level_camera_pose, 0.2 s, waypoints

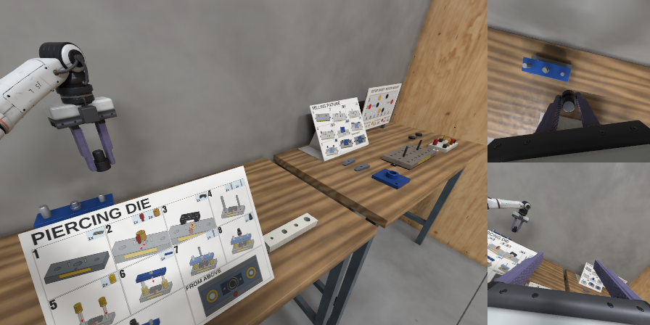R 255 7 115, -34 7 94, 84 -42 34, 128. L -393 274 512, 0 100 0, 59 0 81, 37. Base. Head 28 28. Camera 1402, 0 47 88, 100 0 0
R564502279466507594584458534128 L402568378500600500559500581037 B500500500 E500500

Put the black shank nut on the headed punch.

L393573376500600500558500582000
